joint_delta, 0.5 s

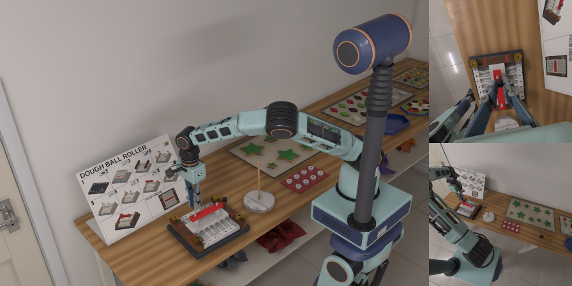R joints -74 52 -47 80 40 64 108, 435 420 158, 1 0 -100, 100 5 1, 16. Torso joints 448. Base. Camera -659 1147 1210, 68 -52 -52, -64 -77 -6

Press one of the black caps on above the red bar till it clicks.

R498508510502506490502491 B500500500
